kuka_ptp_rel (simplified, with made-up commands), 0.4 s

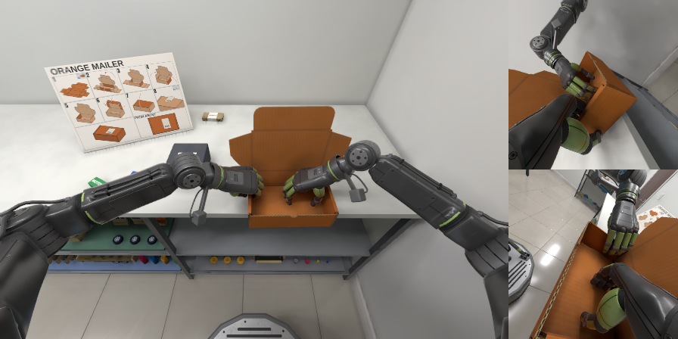R joints 48 45 -53 99 87 -69 -42, 452 -144 817, 0 1 -100, 16 99 1, 55, tips 14 13 124, 21 83 126, 4 84 125, -13 85 122, -27 87 110. L joints 57 38 -72 107 68 -44 -34, 469 16 835, 39 -13 -91, 0 99 -15, 12, tips 17 -34 123, 23 -61 124, 5 -61 126, -12 -63 121, -27 -65 109. Torso joints 369. Base. Head 0 47. Camera 100 0 1337, 68 0 -73, 0 -100 0

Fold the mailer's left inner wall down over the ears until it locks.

R: GRIP(57.4)
L: PTP_REL {A1 -4.96, A2 -0.46, A3 0.34, A4 5.35, A5 -25.09, A6 1.02, A7 7.91}
L: GRIP(10.3)
L: SET_index({index_x 0.5, index_y 1.2, index_z 0.3})
L: SET_ring({ring_x 0.0, ring_y 3.5, ring_z 0.1})
